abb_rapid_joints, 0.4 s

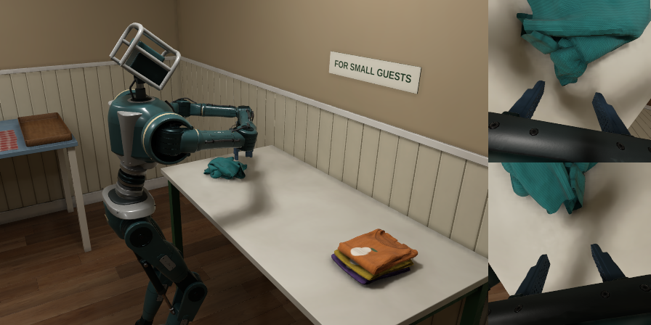R joints 80 1 -81 67 78 -94 -26, 501 48 144, -1 1 -100, 100 0 -1, 66. L joints 77 27 -81 59 78 -87 -143, 592 215 91, -1 1 -100, -10 100 1, 76. Torso joints 411. Base. Camera -426 -1556 874, 46 80 -38, 86 -50 0
T_ROB_R: MoveAbsJ [80.0,1.1,-81.0,67.0,77.8,-93.9,-25.6], vmax, fine, tool0;
T_ROB_R: g_MoveTo 65.7;
T_ROB_L: MoveAbsJ [76.5,27.0,-80.9,59.0,78.0,-87.0,-142.9], vmax, fine, tool0;
T_ROB_L: g_MoveTo 75.8;
Set_torso [411.0];
Set_base [0.0,0.0,0.0];

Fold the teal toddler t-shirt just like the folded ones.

T_ROB_L: MoveAbsJ [75.2,24.8,-81.5,55.4,77.3,-85.0,-149.6], vmax, fine, tool0;
T_ROB_L: g_MoveTo 78.7;
